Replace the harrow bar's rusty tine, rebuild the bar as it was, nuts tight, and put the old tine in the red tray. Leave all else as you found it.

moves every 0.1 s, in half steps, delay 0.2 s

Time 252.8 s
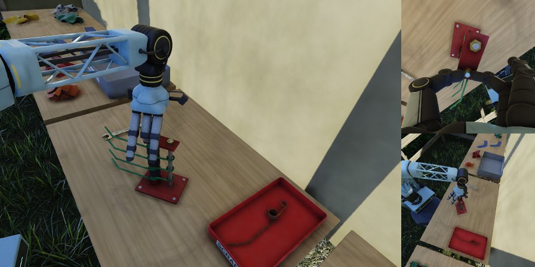C540 R474624388498599489480488403013t500480658i530595676m500516660r470608670e403555305

hold
Rt500511494m500482490
Rt500504498m500493497
R500506498t500499500m500500501
R500502498m500501500
R500486500500500500500t500499500
R502470500500494500500t500499500m500502500
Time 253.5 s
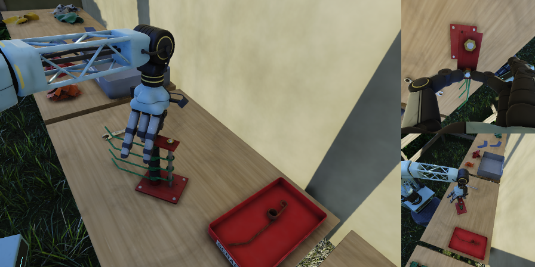C540 R474624388497599488470488405014t500479658i530595676m500516660r470608670e403555306

R504470497502476502500t500497500i500508496m500505500r500505497
R506482497502454502500t500494500i500517491m500508500r500507495
R509494496505434503500t500492500i500517490m500509500
R509498496507422503500t500495500i500516489r500511491
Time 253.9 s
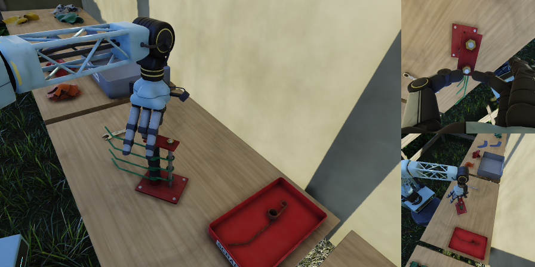C540 R474619388497599489482488402019t500477658i530599675m500519660r470609669e403555306

R511500496507416503500i500514489r500509492e506496479
R511500496505416503500i500512491r500509492
R513502496505418503500r500509492
R511502496507418503500r500507494
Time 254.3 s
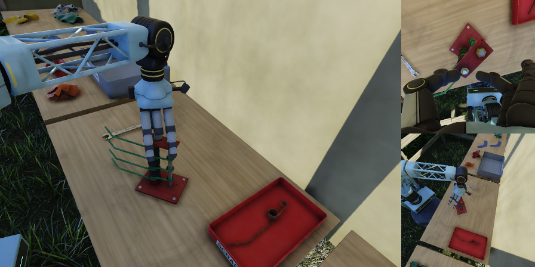C540 R476619388500600492530492405032t500472657i530616663m500526661r470617664e404554303

R511498496507418503500i500501499r500503497
R513498496507416503500r500505496
R513500496505416503500
R513500494503416504500r500503497
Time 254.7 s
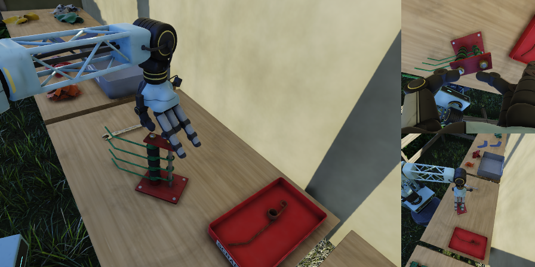C540 R479619387501600497583497444032t500471658i530624658m500527661r470620661e405554300

R513502496501416504500i500502498r500504496e528510487
R513500496499414506500
R513500496497410507500
R514500498497410505500
